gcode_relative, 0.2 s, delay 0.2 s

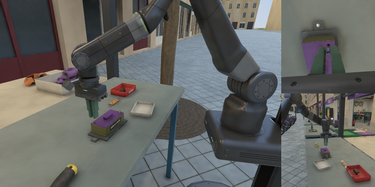R 635 131 91, 0 0 -100, 96 -27 0, 10. Base. Camera 364 643 404, 16 -91 -38, -99 -17 0

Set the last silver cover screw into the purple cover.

G91 G1 X0.0 Y-0.3 Z-2.9 A0.0 B0.0 C0.0 S0.0
